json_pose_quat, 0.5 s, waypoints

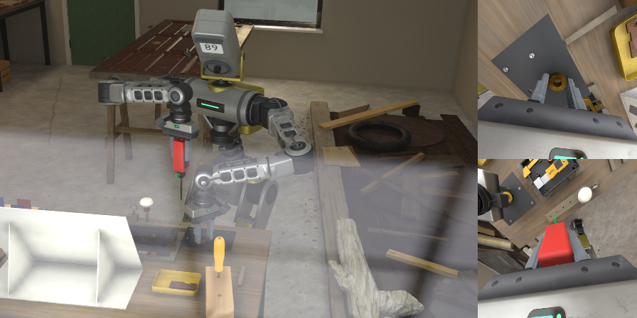R 328 40 271, 0 0 -100, 6 -100 0, 42. L 426 206 67, 0 0 -100, 94 -34 0, 34. Base. Camera 1733 1149 1027, -78 -49 -39, -55 84 3
{"right": {"position": [0.328, 0.040, 0.271], "rotation": [0.000, 1.000, 0.031, -0.001], "gripper": 0.042}, "left": {"position": [0.426, 0.206, 0.067], "rotation": [0.001, 0.819, 0.574, -0.001], "gripper": 0.034}, "base": [0.000, 0.000, 0.000]}

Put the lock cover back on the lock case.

{"right": {"position": [0.328, 0.040, 0.272], "gripper": 0.032}, "left": {"position": [0.493, 0.072, 0.091], "rotation": [0.000, 0.819, 0.573, -0.002], "gripper": 0.000}}
